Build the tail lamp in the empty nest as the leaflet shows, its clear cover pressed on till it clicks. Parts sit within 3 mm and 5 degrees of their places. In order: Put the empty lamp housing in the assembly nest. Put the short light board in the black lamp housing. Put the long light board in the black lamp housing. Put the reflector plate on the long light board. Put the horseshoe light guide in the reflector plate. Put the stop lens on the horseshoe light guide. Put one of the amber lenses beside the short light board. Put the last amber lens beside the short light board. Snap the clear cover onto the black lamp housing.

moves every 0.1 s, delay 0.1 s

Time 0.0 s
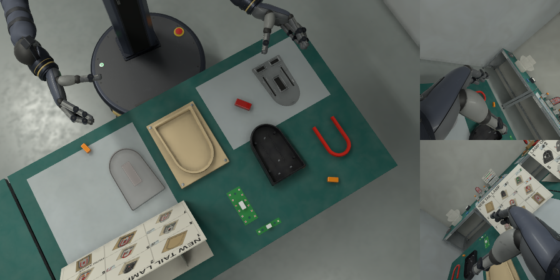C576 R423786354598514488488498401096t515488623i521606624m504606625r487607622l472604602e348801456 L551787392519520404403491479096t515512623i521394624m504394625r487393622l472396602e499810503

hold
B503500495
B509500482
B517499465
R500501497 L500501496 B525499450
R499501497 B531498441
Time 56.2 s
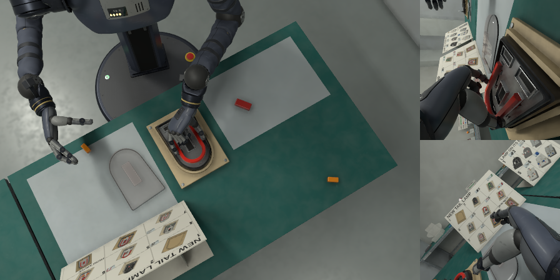C576 R409815332594514470470498405096t515488623i521606624m504606625r487607622l472604602e354829446 L483847338535572439586502551056t515503624i515407625m506455563r490458556l478458551e517839446

Li500498500m500500501r500500501l500501501
Lt500499500i500498500m500501505r500501502l500502503
Li500498500m500502507r500501506l501502505
Lm500501508l501501503
L500499500t500502500i500498500m500500506l501502503
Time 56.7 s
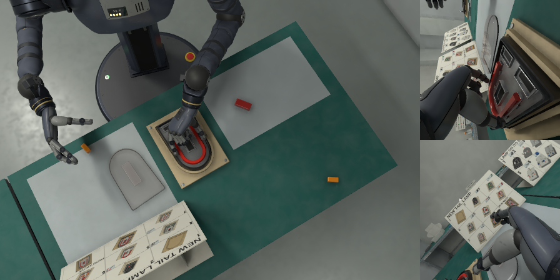C576 R409815332594514470470498405096t515488623i521606624m504606625r487607622l472604602e354829446 L484848338534572440586502551057t515503624i515404625m506457569r490460560l478460555e517839446

L500491500m500499504r500500502l501502503
L500483500r500500502
L500479500m500500501r500500502
L500478500r500500502l500499501
L500480500r500500502
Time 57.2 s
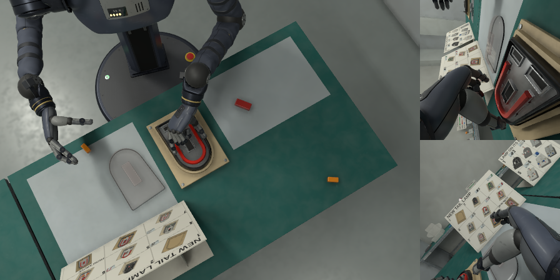C576 R409815332594514470470498405096t515488623i521606624m504606625r487607622l472604602e354829446 L484840338534572440586502551061t515505624i515402625m506456574r490460564l479462558e518839441

L500486500r500500502l500499501
L500493500
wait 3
Li500499500
Lt500503500i500496500
Lt500505499i500494499
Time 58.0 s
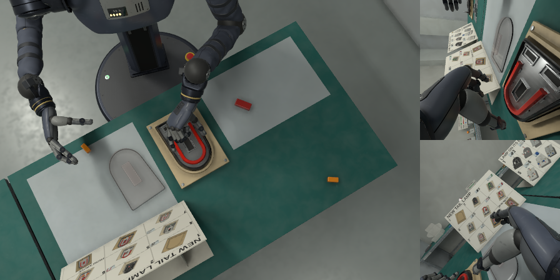C576 R409815332594514470470498405096t515488623i521606624m504606625r487607622l472604602e354829446 L483835338534572440586502551062t515506624i515400625m506457574r490460566l479461559e518839439

Lt500506499i500494499
Lt500504499
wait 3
L506499504501504500500t500496501i500504501e508498503
L513499509502508500500t500489501i500512501
L522500517502512501500t500488501i500512501
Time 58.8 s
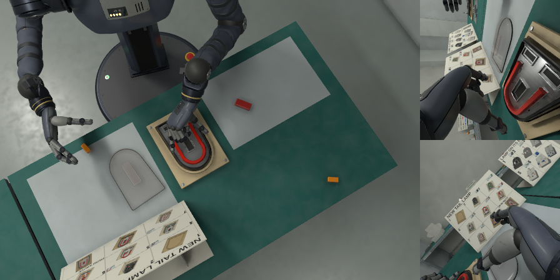C576 R408815332594514470470498405096t515488623i521606624m504606625r487607622l472604602e354830446 L485835340531573439588502548066t515510624i515400625m506457574r490460566l479461559e522838440

L530501524502516501500t500488500
L535500529502518501500t500498500i500498499
L536499530503518501500t500493500i500505500m500500499r500500499l500500499e553460533
L536500529503518500500t500496500i500503500m500500501r501500500l500500501e544458532
L536501528503517500500t500496500i500504500r501500500e537456530
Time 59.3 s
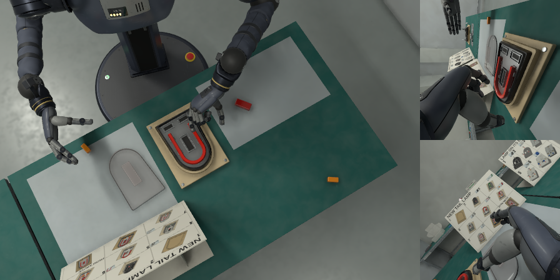C576 R409815332594514470470498405096t515488623i521606624m504606625r487607622l472604602e354829446 L501835354511576436598501518047t515496625i515411626m506457574r490460566l478461559e550819458

L536502528503517500500t500496500i500503500m500500501r499500500l501500500e529459527
L536504528503518500500t499500500i500501500r499500500l501500500e520466524
L535510528503518499500t500495500i500504500m500500499l500500499e511476519
L533517526503518499500t500501500i500499500l500500501
L528523521503517499500l500500501
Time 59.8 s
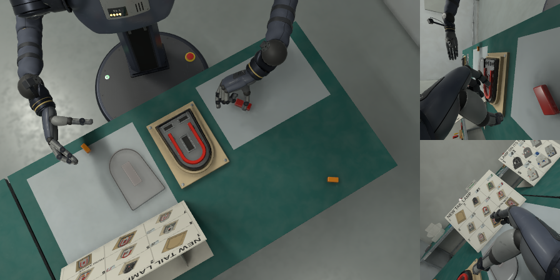C576 R409815332594514470470498405096t515488623i521606624m504606625r487607622l472604602e354829446 L520838370490579439599500485040t515491625i515415626m506457574r490460566l479461559e560803470

L522526516502516499500l501500500
L514522510502513499500
L507514505502508499500t500501500
L502506502501504499500m500500501
hold
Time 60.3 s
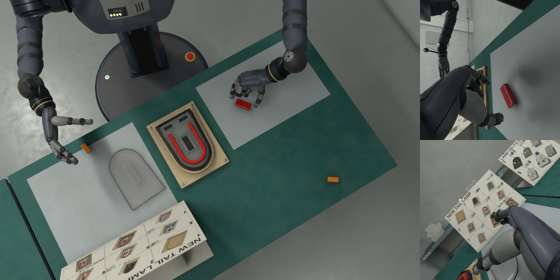C576 R409815332594514470470498405096t515488623i521606624m504606625r487607622l472604602e354830446 L528849376478581445593500463043t515493625i515413626m506457574r490460566l479461560e561803468

L500500500
hold
L500501500
L500505500
L500510500
L500513499
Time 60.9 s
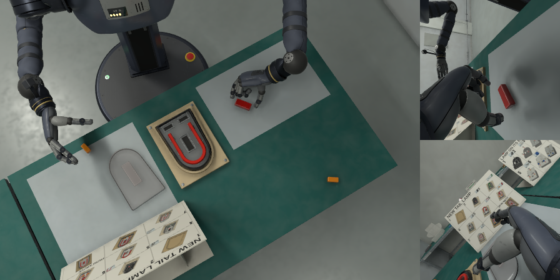C576 R409815332594514470470498405096t515488623i521606624m504606625r487607622l472604602e354830446 L528850376478581446592500462044t515494625i515413626m506457575r490460566l479461560e560804467

L500514500t500497500i500503500
L500511500t500496500
L500508500i500504500
L500504500t500497500i500504500
Lt500497500i500504500
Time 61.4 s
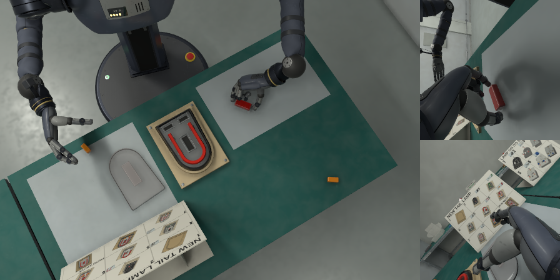C576 R409815332594514470470498405096t515488623i521606624m504606625r487607622l472604602e354830446 L528856376478581446593500462039t515490625i515416626m506457575r490460566l479461560e559806467

Lt500497500i500504500
L499500500t500497500i500505500
Lt500497500i500505500
L500500500t500500499i500501500
Lt500495499i500505499m500500499r500500499l500500499
Lt501490499i501509498m500500497r500500497l500500497
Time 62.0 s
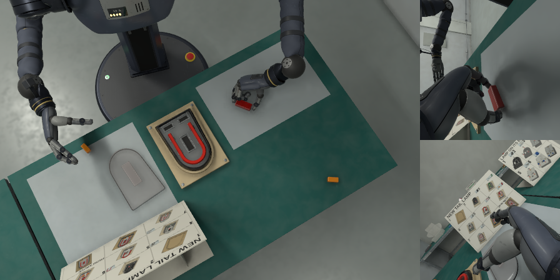C576 R409815332594514470470498405096t515488623i521606624m504606625r487607622l472604602e354830446 L528857376478581446593500462034t515488624i515421626m506457575r490460566l479461560e558806467

L500498500t501488499i501511498
L500485500m500500497r500500497
L498471499501501500500t501487499i501512499m500500497r500500497l501499497
L493466495502505500500m500500497
L486467488502509500500m500500497r500500497
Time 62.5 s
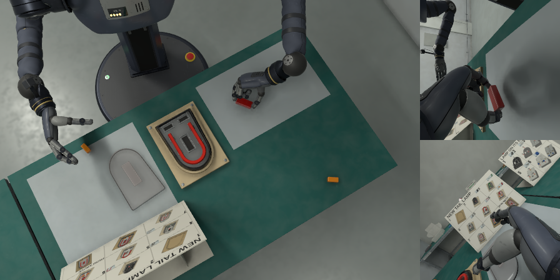C576 R409815332594514470470498405096t515488623i521606624m504606625r487607622l472604602e354830446 L527848376477582447592500461032t515487624i515422625m506456570r490460561l479460555e562803465

L475474478503512500500m500500497r500499497l500500498
L465483471504513500500
L461491468504513500500t500488499m500500497r500499497l500500498
L459496467503513500500
L459499467503513499500m500500497r500499498l500499498
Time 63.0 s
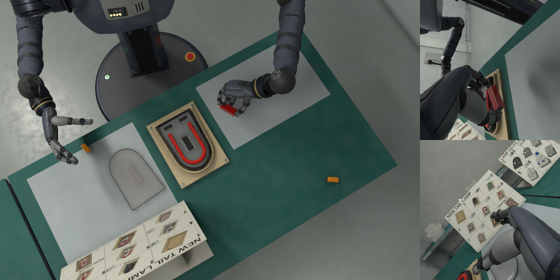C576 R409815332594514470470498405096t515488623i521606624m504606625r487607622l472604602e354830446 L510838362466585459580503440032t515486624i515422625m506456566r490459558l479460552e558812436

L459500468503513499500
L460501468503513499500
L462503470503513499500m500499499r499498499l500499500
L469505476503513499500
L477507482503512498500e484489463
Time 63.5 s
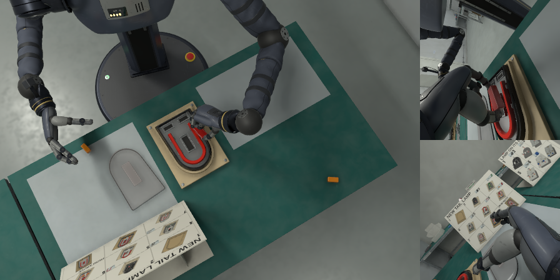C576 R409815332594514470470498405096t515488623i521606624m504606625r487607622l472604602e354830446 L490839347460587473565506424032t515487624i515423625m506456563r490458556l478459551e546815410

L486506489502509498500e494485475
L494503494501506499500e498490486
L498501498e499496494
hold
L500500500
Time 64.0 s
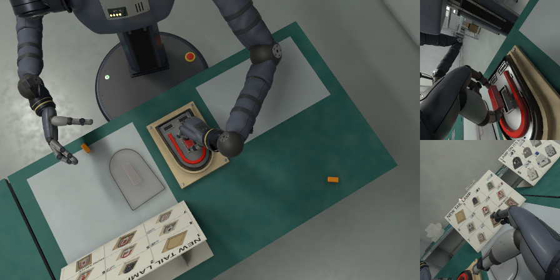C576 R409815332594514470470498405096t515488623i521606624m504606625r487607622l472604602e354830446 L483842341458589483552508415032t515487624i515423625m506455563r489457556l478458551e541810398

hold
L500501500
L500505500499500500500
L500509500
L501508501
L500506500
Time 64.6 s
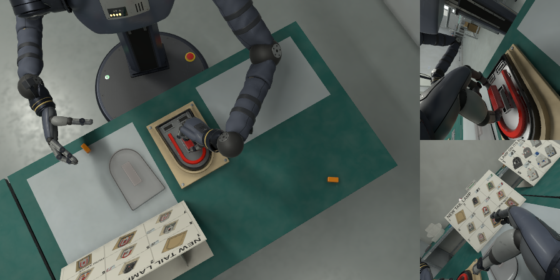C576 R409815332594514470470498405096t515488623i521606624m504606625r487607622l472604602e354830446 L483844341458589482552507415032t515487624i515423625m506455563r489457556l478458551e541811398

L500505500
L500504500
L500502499
L499500498
L499500498499500500500
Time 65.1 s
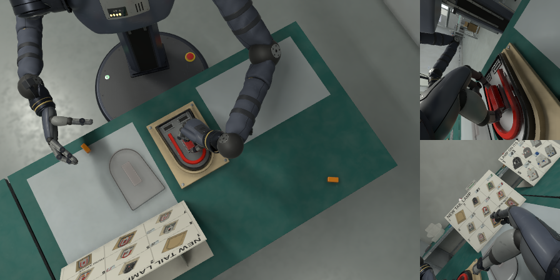C576 R409815332594514470470498405096t515488623i521606624m504606625r487607622l472604602e354830446 L483846341458589482552507415032t515487624i515423625m506455563r489457556l478458551e540812398

L500501498498500501500
L501502500494500504500
L502503502492500506500
L502504503492500505500
L501503503494500504500t501491499i501509499
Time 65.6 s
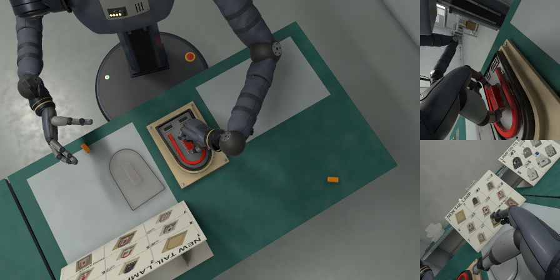C576 R409815332594514470470498405096t515488623i521606624m504606625r487607622l472604602e354830446 L483847341454585475552503415032t515486624i515422625m506455563r489457556l478458551e542813402

L501503502496500502500t500497500i500503500
L500502501498500501500t500501500i500499500
L500501501499500501500t500502500i500498500
Lt500503500i500497500
Lt500504500i500496500
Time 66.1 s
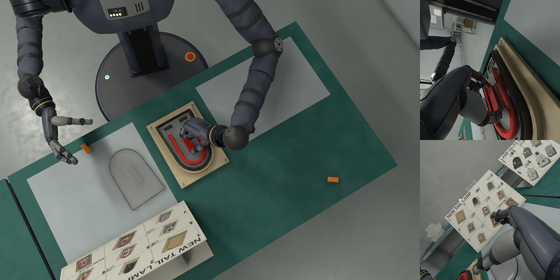C576 R409815332594514470470498405096t515488623i521606624m504606625r487607622l472604602e354830446 L483848341450581469552499415036t515489624i515420626m506455563r489457556l478458551e543815406

hold
R499499500 L500499500i500496500m500501504r500502504l501502502
R494496498500502500500 L500493500m500501507l500501503
R487493495500504500500 L499487500m500501509r500502507l501502506
R477492490500505500500 L491485500500499500500r500500504l500500504
